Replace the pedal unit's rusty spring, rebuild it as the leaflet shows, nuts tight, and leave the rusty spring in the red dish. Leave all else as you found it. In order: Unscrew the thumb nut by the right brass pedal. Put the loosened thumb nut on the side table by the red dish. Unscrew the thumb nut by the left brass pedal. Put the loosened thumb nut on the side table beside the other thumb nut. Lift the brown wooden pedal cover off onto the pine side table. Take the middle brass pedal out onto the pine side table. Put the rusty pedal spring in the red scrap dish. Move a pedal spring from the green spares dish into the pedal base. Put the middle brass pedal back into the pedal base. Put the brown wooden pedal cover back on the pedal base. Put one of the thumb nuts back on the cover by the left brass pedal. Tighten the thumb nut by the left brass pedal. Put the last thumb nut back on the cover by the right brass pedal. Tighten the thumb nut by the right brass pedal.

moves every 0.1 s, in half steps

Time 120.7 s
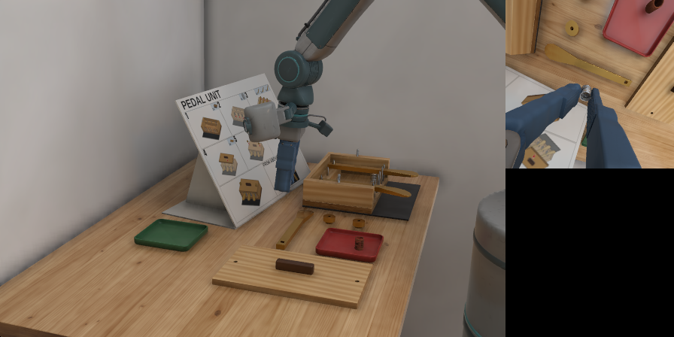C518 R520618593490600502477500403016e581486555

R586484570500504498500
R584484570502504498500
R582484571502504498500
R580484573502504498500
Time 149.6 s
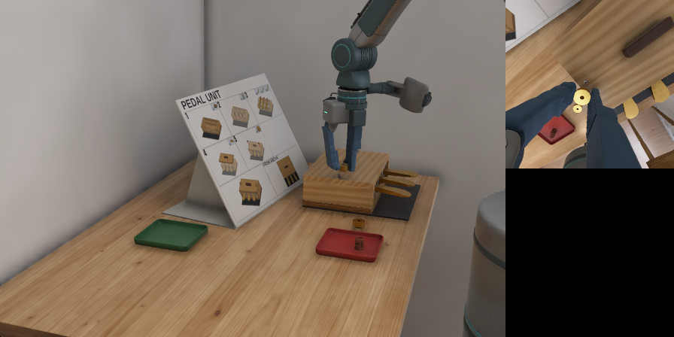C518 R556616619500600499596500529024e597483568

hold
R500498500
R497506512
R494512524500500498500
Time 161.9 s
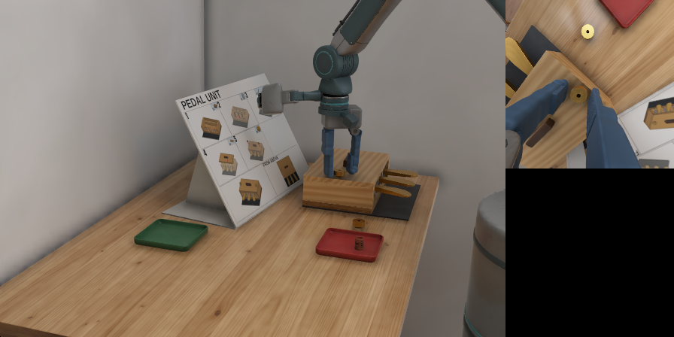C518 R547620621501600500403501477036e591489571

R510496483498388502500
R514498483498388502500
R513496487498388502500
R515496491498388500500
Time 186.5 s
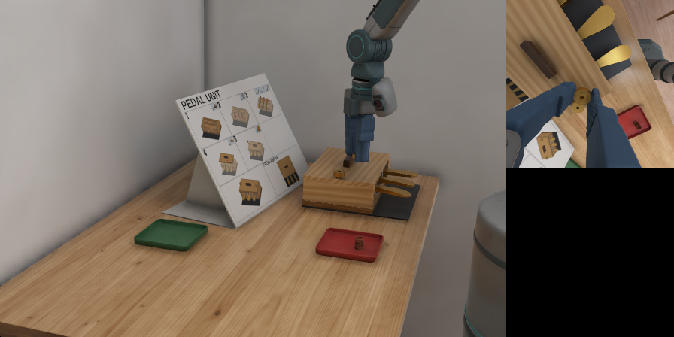C518 R564612626499600498542499409024e603480569

R523496604502422498500
R523498604502422500500
R523498604502422500500
R523498606504422500500
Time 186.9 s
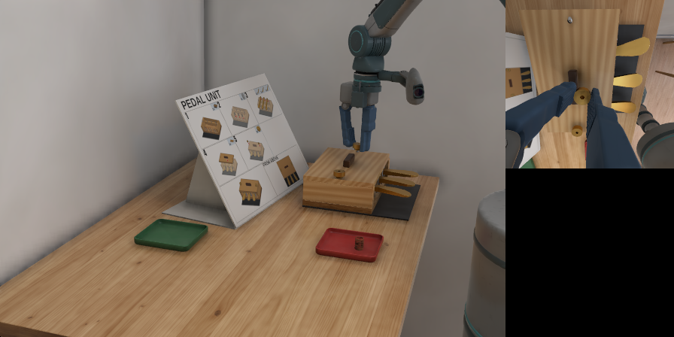C518 R569612649500600497585499447024e604490581

R523502604504424500500
R522510596504426500500
R519518586504434500500
R513518563504450500500
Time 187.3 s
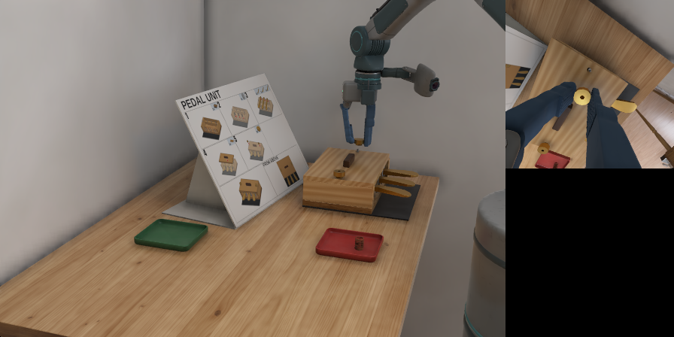C518 R573614669500600497600499495024e606503593

R509514539502468500500
R505506516502484500500
R502500502502494500500
hold
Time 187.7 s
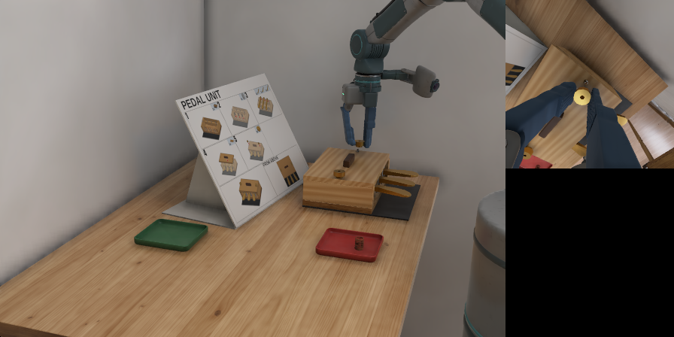C518 R573616673501600498600500506024e606508596

hold
R501504512502500498500
R502510524
R500512520502500498500
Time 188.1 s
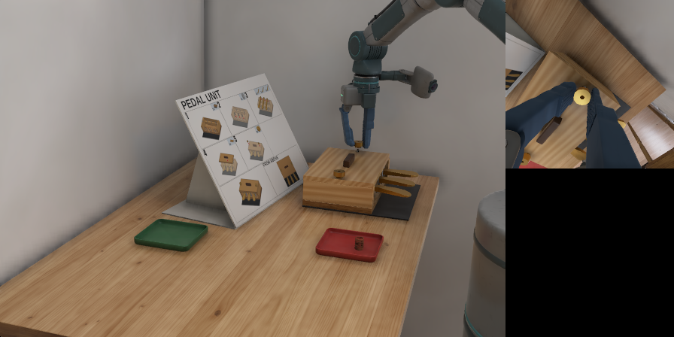C518 R573618676502600499600498506024e605511597

R501508506
R500506496
R500506496
R500504498
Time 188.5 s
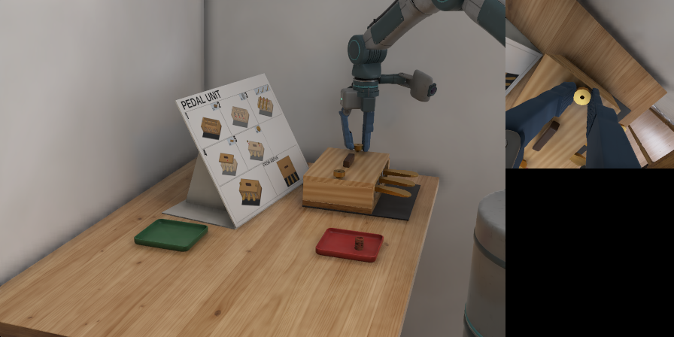C518 R573620677502600500600498506024e605513598

hold
hold
R499500492502538500500
R499500488502578500500
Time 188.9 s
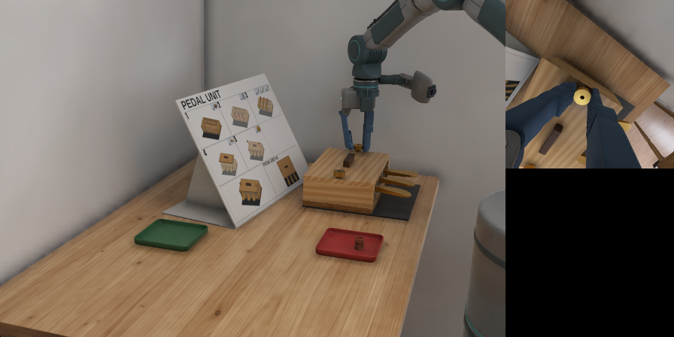C518 R573620676502600501599498488024e605512598

R495500486502604500500
R493500485500614502500
R491500487502620502500
R489500489502622502500
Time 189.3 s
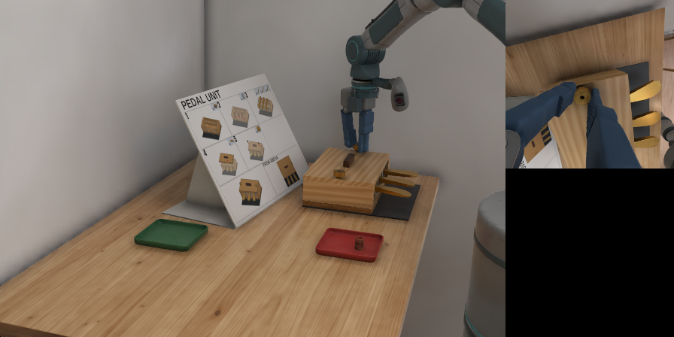C518 R572620674503600501558499418024e604511597

R487500491502622502500
R487500493502622502500
R486500497504622502500
R486500499504622502500
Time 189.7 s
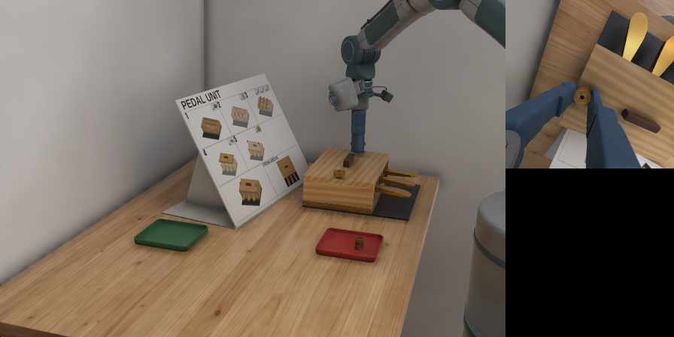C518 R569620674503600500472500404024e603512597

R486500503504622502500
R488500505504622502500
R491500507506622501500
R493500507506618501500
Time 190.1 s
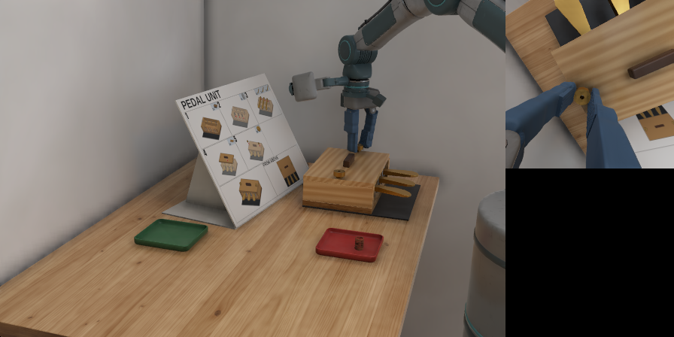C518 R567620675502600499408502462024e602515598

R495500508506608501500
R497500506504592500512
R498500502502556500500
R498500500502522500500
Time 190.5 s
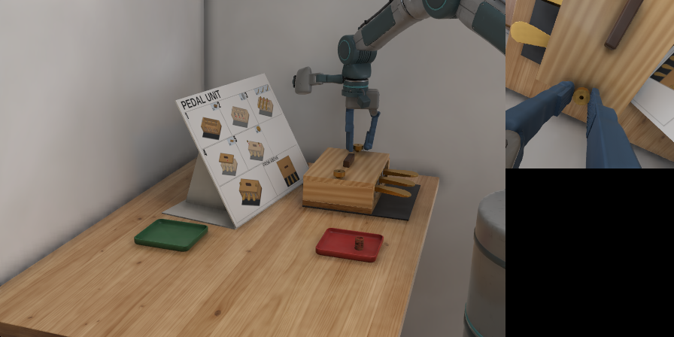C518 R567620677502600499401502515035e602516599

hold
R502494498502498500500
R498490496502492500500
R495488494500478500500
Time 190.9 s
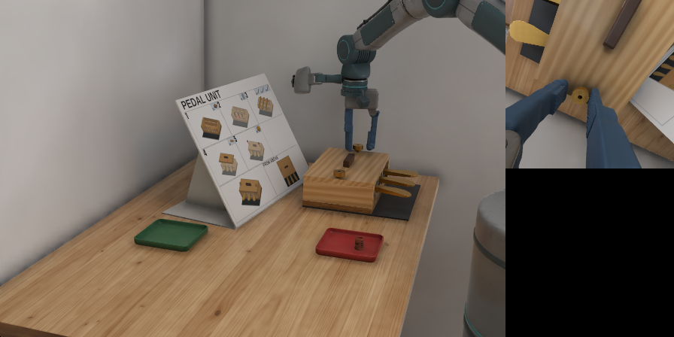C518 R566620677502600500401502511036e602516598

R495492488500442500500
R501496484498406500500
R508496481498386500500
R510496483498382500500
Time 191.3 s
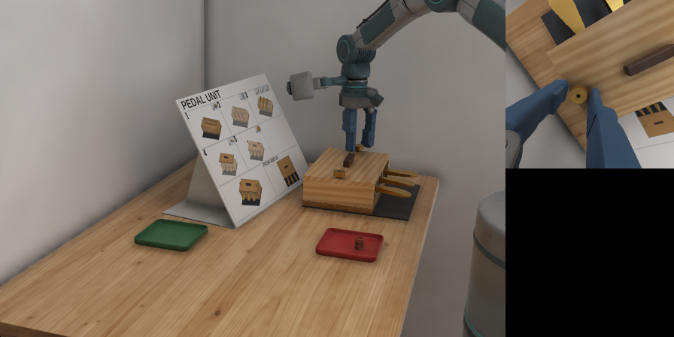C518 R567619674502600501416502445036e602513597

R513494485498384502500
R515496487496384500500
R517496491496384500500
R517498493496384500500
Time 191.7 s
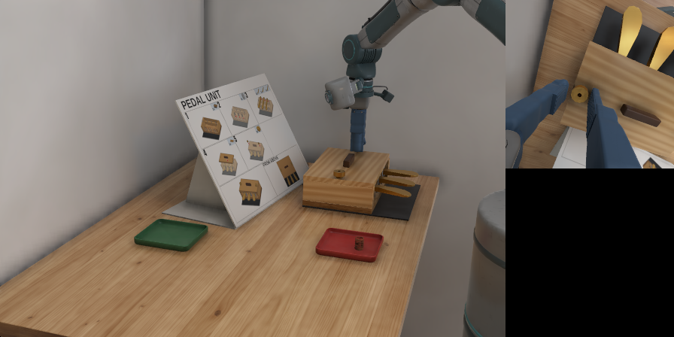C518 R569619672501600500487500401036e603510596

R518498496498384500500
R518496500498384500500
R518496504498386498500
R515496507498386498500
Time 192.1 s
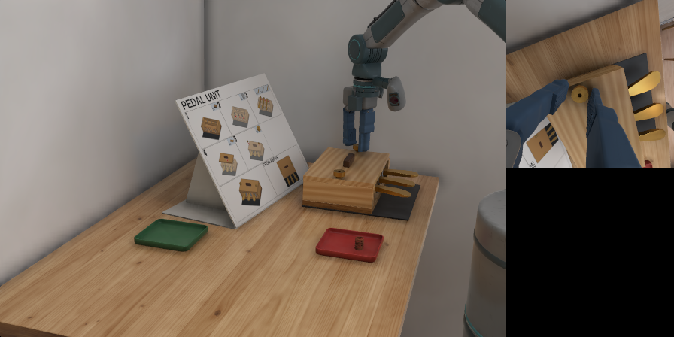C518 R573619673501600500566499425036e605509596

R511498511498384498500
R509498511498390500500
R501500508500424500500
R496500504500462500485
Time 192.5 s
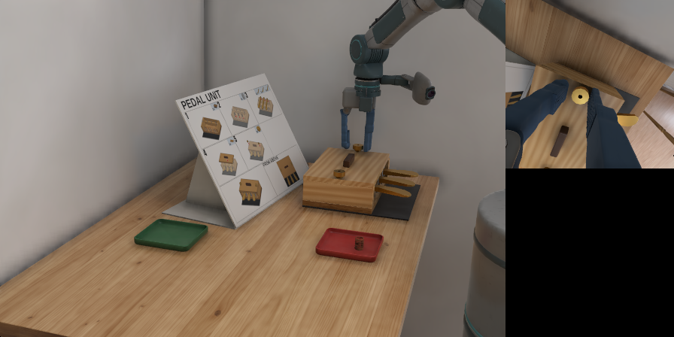C518 R574620676501600500598499482036e606511598

R496500500502486498500
hold
hold
R500498496500506500500
